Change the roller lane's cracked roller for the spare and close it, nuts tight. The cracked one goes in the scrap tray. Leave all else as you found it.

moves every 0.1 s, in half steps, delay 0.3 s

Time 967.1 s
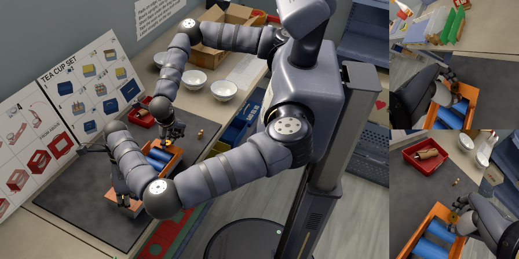C542 R485742499491598481544521587030t515524625i524569625m507569625r490540566l479539560e503661553 L451742440493598520468479592031t515476624i523431625m506431625r490460566l479461560e488678389

R500500500500502500500t501508498i499497499m500495499r500500498l500500499 Lt500499500i501500500m500503499
R500500500500510500500t502512496i499495498m499493497r500500497l501500497 L500500500500510500500t500493498i500502499m500506498r500500498l500500498
R503500499500526500500 L500500500500526500500t501489497i499505498m500507498r500500497
R503500499500550500500t502512497i499493499m500493498r500500497l501500497 L498500499500550500500r500500497l501500497
R503498499500582500500r500500497e505518512 L496500501500582500500t500490497i499505499r500500497
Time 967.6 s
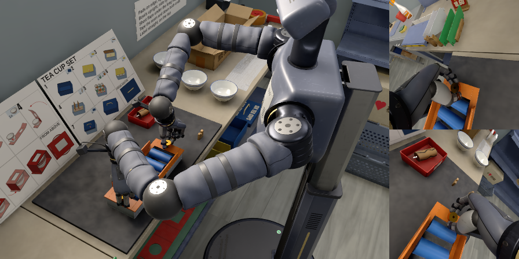C542 R485742500490598481546521586023t514529625i524566626m507567626r490540566l479539559e503661553 L452742439494598520471479593024t515473624i524434625m507433625r490460566l479461560e488677389

R503498497500606500500i499493498r500500497l500500498 L496500501502606501500r500500497l501499497
R503500497498614499500e511516531 L497500501502612501500t499490497r500500497e516472457
R501500496498614499500r500500497l500500498 L497500501500614500500t499489497m499506498r500500497l500500498
R499500496500612500500e518508543 L497498503500614500500i500503499r500499497l500500498
R499500496500612500500r499501498l500501498 L499500504500614500500t499488497i500504499m500506498l500500498
